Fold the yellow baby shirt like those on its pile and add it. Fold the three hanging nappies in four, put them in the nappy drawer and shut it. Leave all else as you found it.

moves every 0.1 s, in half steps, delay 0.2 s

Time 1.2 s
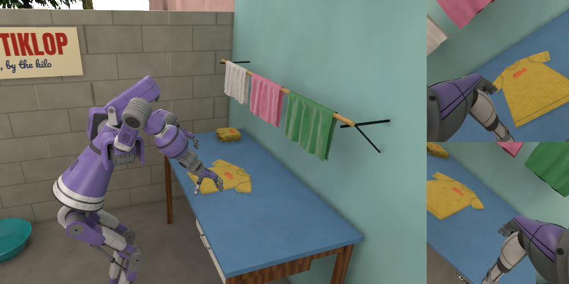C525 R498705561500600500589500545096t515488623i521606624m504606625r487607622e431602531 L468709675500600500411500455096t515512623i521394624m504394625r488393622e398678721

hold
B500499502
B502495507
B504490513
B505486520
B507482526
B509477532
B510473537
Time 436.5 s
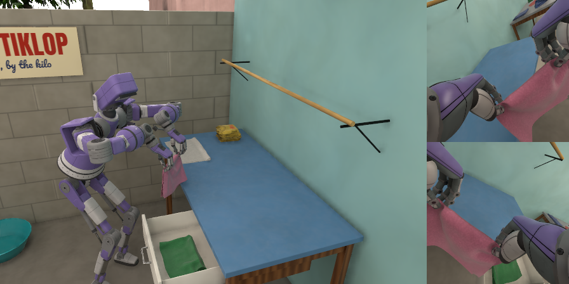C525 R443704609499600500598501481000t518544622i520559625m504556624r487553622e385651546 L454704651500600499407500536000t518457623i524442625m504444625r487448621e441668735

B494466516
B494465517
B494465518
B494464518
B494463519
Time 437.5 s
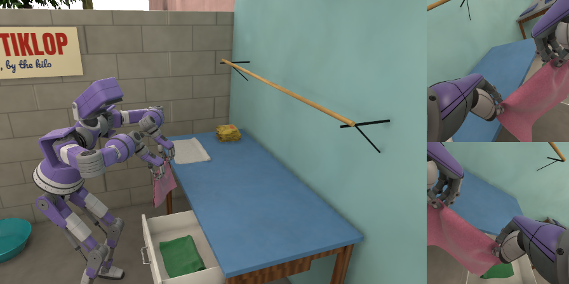C525 R434704588499600500600501494000t518544622i520559625m504556624r487553622e385651519 L441704631500600499403500524000t518457623i524442625m504444625r487448621e417668714

B494460520
B493459520
B493458521
B493459521
B493459521
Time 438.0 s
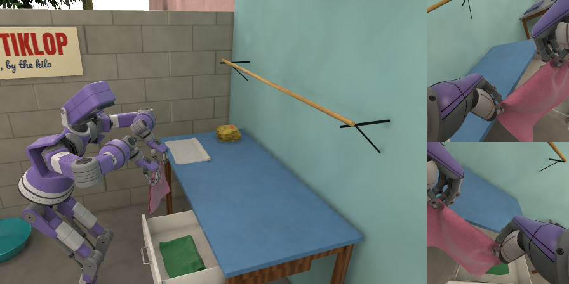C525 R431704575499600500600501502000t518544622i520559625m504556624r487553622e387651503 L434704618500600499401500517000t518457623i524442625m504444625r487448621e404668699

B493459520
B494459520
B494459520
B493460520
B493460521
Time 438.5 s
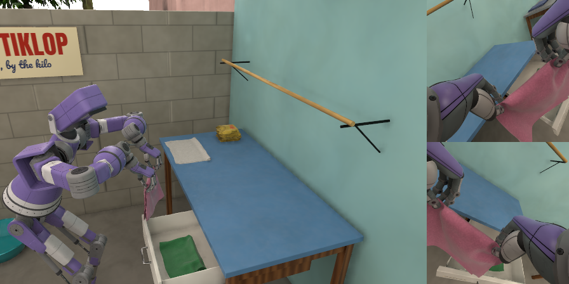C525 R428704562499600500600501510000t518544622i520559625m504556624r487553622e390651486 L427704605500600499400500509000t518457623i524442625m504444625r487448621e392668683

B494460520
B494460520
B493461519
B493462519
B494463519
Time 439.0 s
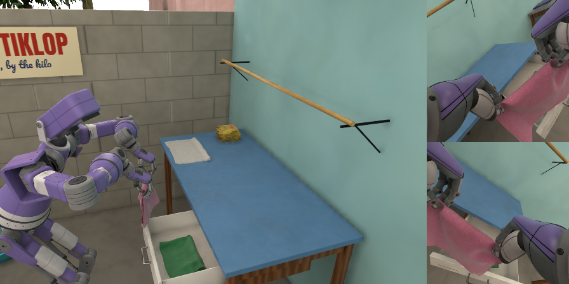C525 R426704548499600499598501518000t518544622i520559625m504556624r487553622e395651467 L422704590500600499400500500000t518457623i524442625m504443625r487448621e379668664

L501500502500498500500 B494463519
B494463518
B494464517
B494466517
B495468517
